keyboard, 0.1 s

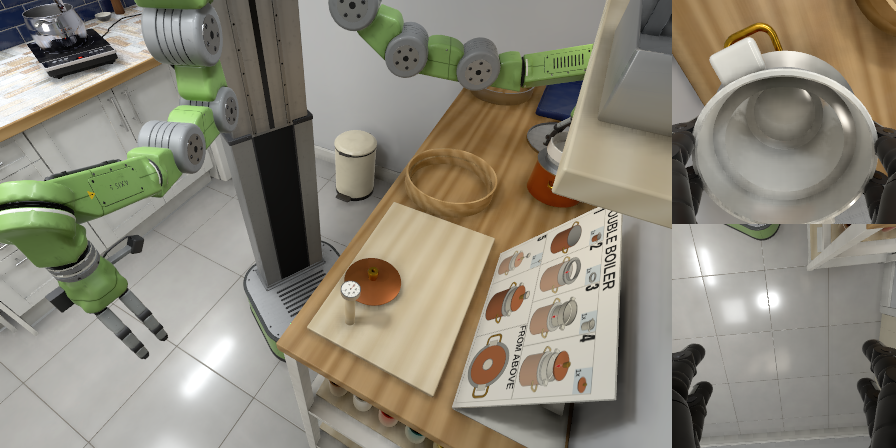R -370 561 318, 0 100 0, 83 0 -56, 126, tips 18 -74 147, 18 74 147, -18 74 147, -18 -74 147. L 634 607 840, 1 100 1, -58 0 82, 121, tips 19 69 146, 18 -68 147, -18 -68 147, -18 69 146. Base. Camera 1614, -1 72 69, 100 2 0

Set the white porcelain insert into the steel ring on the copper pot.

L> f5 x15
